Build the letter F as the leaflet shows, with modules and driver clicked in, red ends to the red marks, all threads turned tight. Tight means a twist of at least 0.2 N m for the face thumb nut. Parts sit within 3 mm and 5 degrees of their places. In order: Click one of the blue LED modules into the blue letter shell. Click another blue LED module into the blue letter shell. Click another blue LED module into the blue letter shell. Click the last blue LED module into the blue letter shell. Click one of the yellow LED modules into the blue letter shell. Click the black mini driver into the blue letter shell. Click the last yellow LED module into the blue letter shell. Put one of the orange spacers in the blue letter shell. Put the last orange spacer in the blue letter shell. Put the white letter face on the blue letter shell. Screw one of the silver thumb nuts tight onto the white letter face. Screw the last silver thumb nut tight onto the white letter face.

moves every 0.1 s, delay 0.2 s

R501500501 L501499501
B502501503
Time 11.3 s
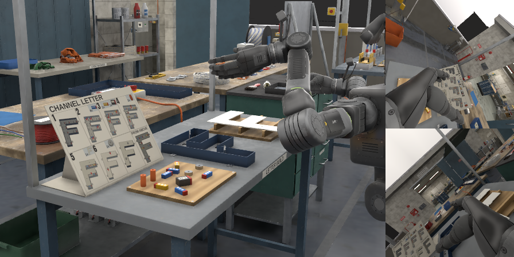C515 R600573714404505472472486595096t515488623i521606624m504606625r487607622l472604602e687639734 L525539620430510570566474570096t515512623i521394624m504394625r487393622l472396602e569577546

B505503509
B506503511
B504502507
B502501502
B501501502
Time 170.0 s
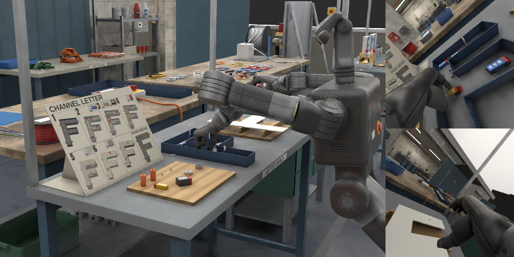C515 R573600789457577548449436557086t515496624i521598625m504597625r488598622l472598606e682585774 L513638694495600505588507452002t514465623i516441625m507455563r490457556l478458551e517562609

L499495499
hold
hold
hold
hold
L499497500t503477491i504524490
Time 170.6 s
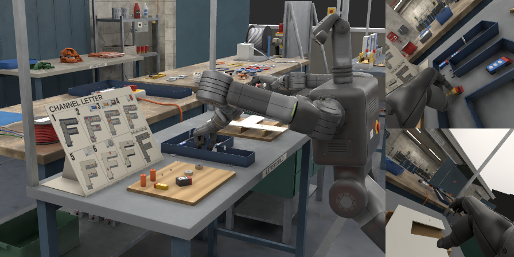C515 R573600790457577548449436558086t515496624i521598625m504597625r488598622l472598606e683585774 L512638694495600503588506452003t515466624i516442625m507455563r490457556l478458551e517562609

Lt499500500i500501500
L500497499t500500499i500498500
Lt500500499
L500497499t500500499i499498499
L500496499
L500491499i500499500
L501484498e503490496
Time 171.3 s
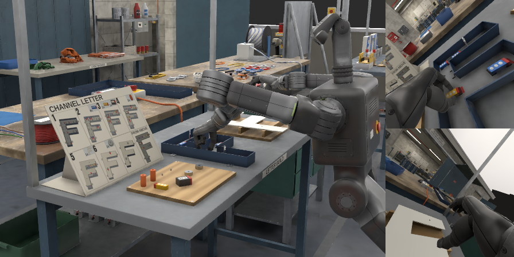C515 R573600789457577548449436557086t515496624i521598625m504597625r488598622l472598606e683585774 L512637694495600504588506452008t514470623i515439625m507455563r490457556l478458551e517561608

L501473497m500500501r500500501l500500501e505482493
L500465494500501500500t501499501m500502504r500502504l500502504e506481489
L496466481500504500500m500501507r500501503l500501503e505484471
L492475465500508500500i499500500m500500505r500502506l500501504e504492452
L489486454500511500500m500500503l500500503e505500439
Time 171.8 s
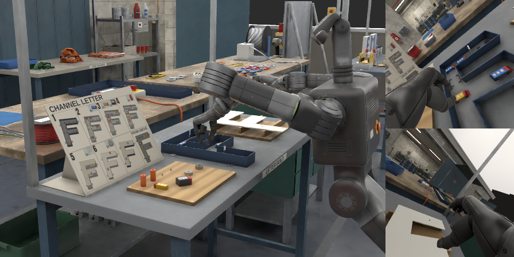C515 R573600790457577548449436558086t515496624i521598625m504597625r488598622l472598606e683585774 L512624691495600504586506450006t515468624i516438625m507457567r490459559l478459554e519554602

L488494449500512500500m500500502r500500504l501502504e508507435
L489500447500512500500m499500502r500500502
L489500448500512500500m499500502r500500502l501501503
L488500448499512500500m500500502r500500502
L488499448499513500500m500500502
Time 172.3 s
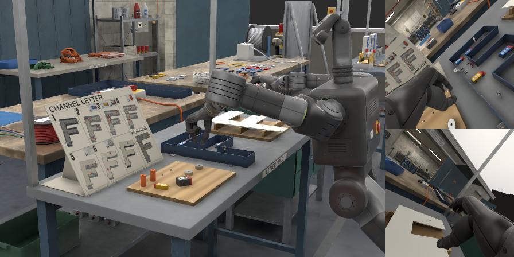C515 R573600789457577548449436557086t515496624i521598625m504597625r488598622l472598606e683585774 L506620666496600505574506434006t515468624i515438625m506457571r490460565l479461559e524559569

L488500448499513500500m500500502
L488500449500512500500
L488500448500512500500
L488499448499513500500
L488499448499513500500
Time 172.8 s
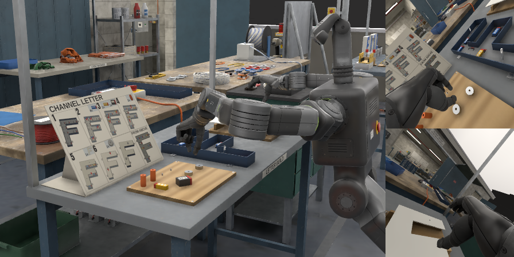C515 R573600789457577548449436557086t515496624i521598625m504597625r488598622l472598606e683585774 L500620640497600506558506419006t515468624i515438625m506457574r490459566l479461560e539573542

L488500451499512500500
L489504457499511500500
L492508466499509501500
L495510480
L498510491499502500500
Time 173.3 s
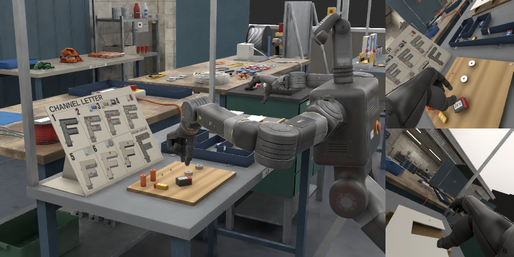C515 R573600789457577548449436557086t515496624i521598625m504597625r488598622l472598606e683585774 L494622616498600506541506409006t515468624i515438625m506457574r490459566l479461560e552584531

L499506498
L499502499500501500500
L500500500
hold
hold
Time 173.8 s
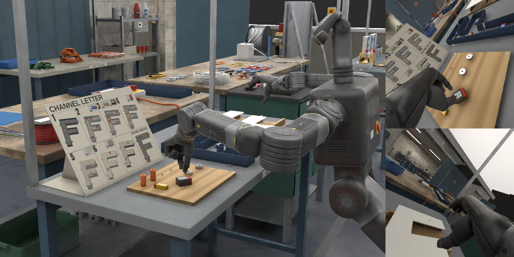C515 R573600789457577548449436557086t515496624i521598625m504597625r488598622l472598606e683585774 L493625613498600505539506408006t515468624i515438625m506457574r490459566l479461560e553585531

hold
hold
L500500502
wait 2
L499499500
hold
